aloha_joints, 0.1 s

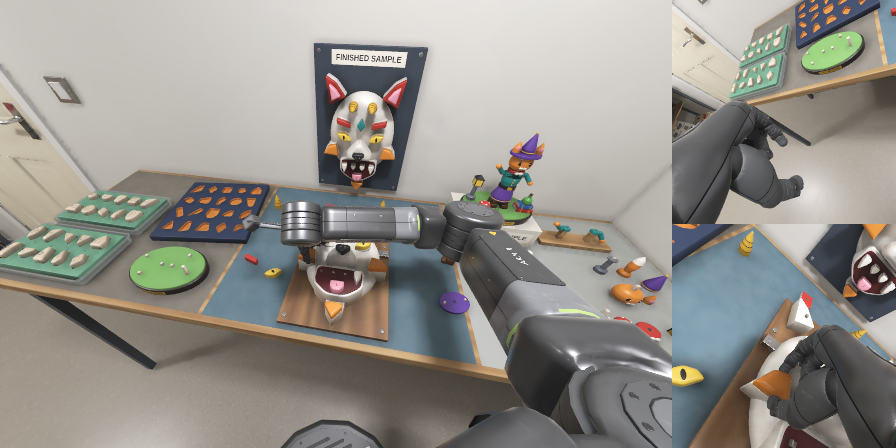R joints 74 30 -79 108 39 -102 97, 493 -112 72, -1 1 -100, 90 -44 -1, 16, tips 14 25 124, 15 68 125, 6 45 63, -10 43 56, -22 42 51. L joints 86 118 -65 137 93 -67 23, 273 419 224, 0 0 -100, -100 0 0, 24, tips 15 -20 124, 15 -74 125, 6 -44 74, -10 -40 66, -21 -39 59. Torso joints 292. Base. Camera 90 -28 549, 69 -27 -68, -35 -94 2
[1.505, 2.055, -1.128, 2.383, 1.625, -1.168, 0.394, 0.25, 0.015, -0.020, 0.124, 0.015, -0.074, 0.125, 0.006, -0.044, 0.074, -0.010, -0.040, 0.066, -0.021, -0.039, 0.059, 1.290, 0.525, -1.386, 1.887, 0.678, -1.772, 1.688, 0.17, 0.014, 0.025, 0.124, 0.015, 0.068, 0.125, 0.006, 0.045, 0.063, -0.010, 0.043, 0.056, -0.022, 0.042, 0.051, 0.292, 0.000, 0.000, 0.000]

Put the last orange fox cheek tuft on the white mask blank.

[1.504, 2.055, -1.128, 2.383, 1.624, -1.168, 0.394, 0.25, 0.015, -0.019, 0.124, 0.016, -0.074, 0.125, 0.006, -0.044, 0.075, -0.010, -0.040, 0.065, -0.021, -0.039, 0.059, 1.287, 0.525, -1.388, 1.884, 0.674, -1.768, 1.688, 0.01, 0.015, 0.034, 0.122, 0.016, 0.059, 0.123, 0.006, 0.045, 0.063, -0.010, 0.043, 0.056, -0.021, 0.041, 0.052, 0.292, 0.000, 0.000, 0.000]
